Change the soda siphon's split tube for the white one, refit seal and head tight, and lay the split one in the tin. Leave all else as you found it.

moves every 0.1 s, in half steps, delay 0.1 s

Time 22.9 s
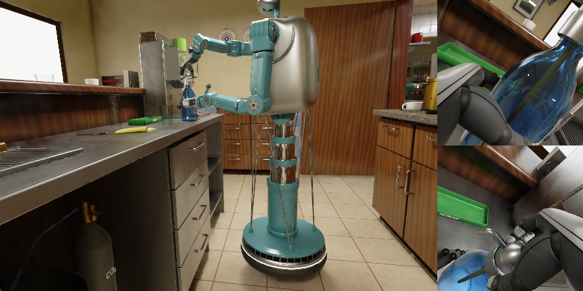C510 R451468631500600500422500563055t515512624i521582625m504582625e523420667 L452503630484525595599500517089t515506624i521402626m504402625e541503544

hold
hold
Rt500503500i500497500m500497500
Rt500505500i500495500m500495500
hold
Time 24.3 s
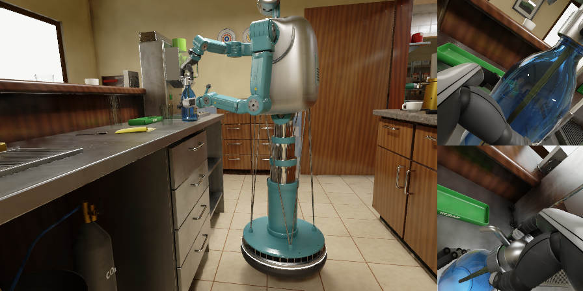C510 R451469631500600500422500563038t515518624i521572625m504572625e523421667 L452503630484525596599500516089t515506624i521402626m504402625e540503544

Rt503534489i499477493m500488496
hold
Rt504534489
Rm501489497
hold
R500500500500498500500
R500500500500486502500
R500500500500470502500
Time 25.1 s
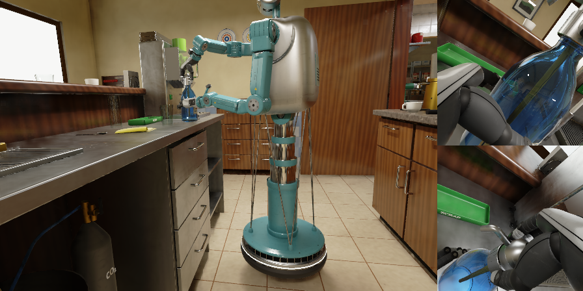C510 R451469631500600500421500561036t515520624i521572625m504571625e523421668 L452503630484525596599500516089t515506624i521402626m504402625e540503544

R500500500500450500500
R498500500500434500500
R498500500500428500500e523504556
R498500500500430500500
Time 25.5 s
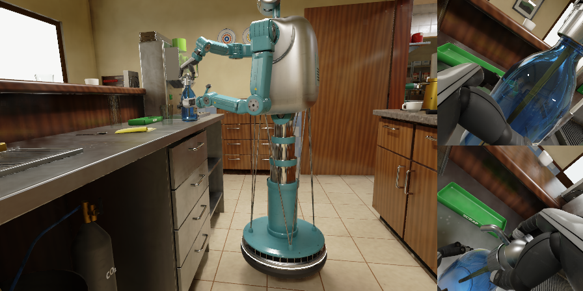C510 R452469630500600500402500520036t516520624i521572625m504571625e527422679 L452503630484525596599500516089t515506624i521402626m504402625e540503544

R498500500500442500500
R498498500498456500500
R498496500498476500500
R498492500
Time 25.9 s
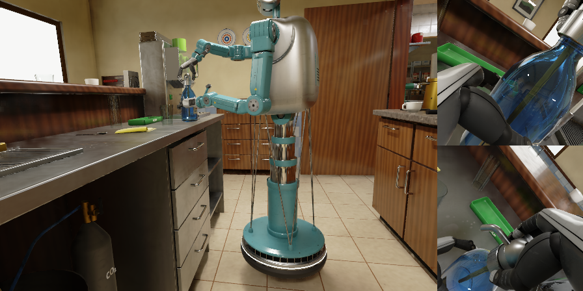C510 R451469630500600500401500488036t516520624i521571625m504571625e529424684 L452503630484525596599500516089t515506624i521402626m504402625e540503544

hold
hold
hold
R500484502 Lt500482502i499512501m500506500
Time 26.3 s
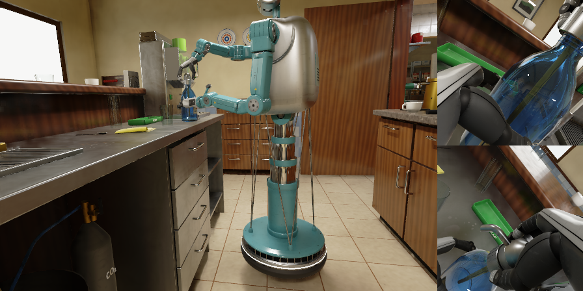C510 R451469630500600500401500487036t516520624i521571625m504571625e529424684 L452503630484525596599500516089t515506624i521402626m504402625e540503544

R502468504500498500500 Lt499500500i500501500m500501500
R505458516500492500500 Lt500501500i500499500m500499500
R513454533500482500500 L500500498t500501500i500499500m500498500
R521458558500468500500 L501498492t500501500i500499501m500498500
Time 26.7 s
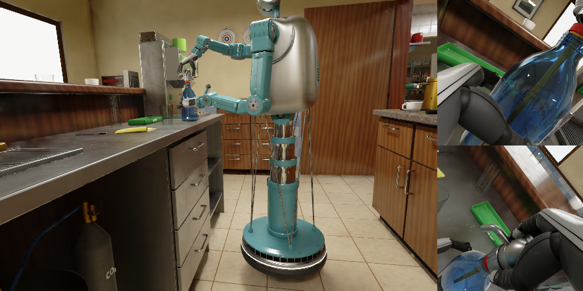C510 R453461634500600500402500481036t516520624i521572625m504571625e531421687 L452503630484525596599500516094t515509624i521400625m504400625e540503544

R529470580500458500500e546498564 L504494482t500501500i500498500m500497500
R535488599500448500500 L507490463t500503499i500495499m500494500
R539498609500440500500 L507486445
R542506615500438498500 L508480433498502500500
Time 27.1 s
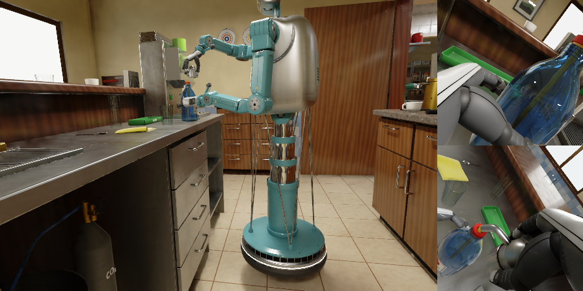C510 R459457651499600500413499452036t516520624i521572625m504571625e539421698 L453502624484525596599500516096t515511623i521398625m504395625e541503540

R540508615500440498500 L508472431492504503500t500494501i500502500m500503500e491494420
R540518611500444498500 L507464441482510506500t500488501i500509501m500510500e471488420
R537532605500452498500 L504454457472514506500t500484501i500513501m500512500e450482428
R534552595502466498500t501534489 L502444476461520509500t500487500i500512500m500512500e421474440
